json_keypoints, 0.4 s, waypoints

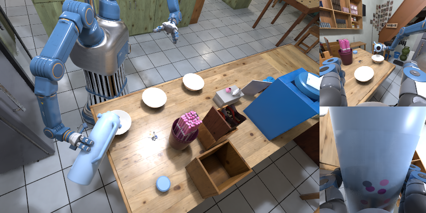R 315 -676 137, 100 -7 0, -2 -27 96, 103, tips 0 -62 115, 15 63 118, -15 63 118. L 447 64 358, -4 -100 -7, -99 3 11, 115, tips 0 72 116, 15 -71 117, -15 -71 117. Camera 604 -888 954, -5 57 -82, 95 29 14
{"right": {"points": [195.2, -667.4, 137.1, 316.2, -659.1, 78.3, 313.6, -692.7, 196.4], "thumb": [0.0, -62.2, 115.2], "index": [15.3, 63.2, 118.3], "middle": [-15.1, 63.2, 118.5]}, "left": {"points": [451.5, 183.8, 366.8, 380.3, 66.1, 365.9, 514.0, 62.3, 350.5], "thumb": [0.0, 72.0, 115.6], "index": [15.2, -70.7, 117.3], "middle": [-15.2, -70.7, 117.3]}}

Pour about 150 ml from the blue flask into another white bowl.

{"right": {"points": [193.5, -670.5, 131.8, 314.1, -669.8, 79.3, 312.3, -687.8, 185.6], "thumb": [-1.0, -32.1, 115.2], "index": [18.9, 44.9, 121.0], "middle": [-10.4, 45.7, 121.2]}, "left": {"points": [451.2, 185.1, 366.7, 380.0, 67.4, 365.9, 513.7, 63.5, 350.6]}}
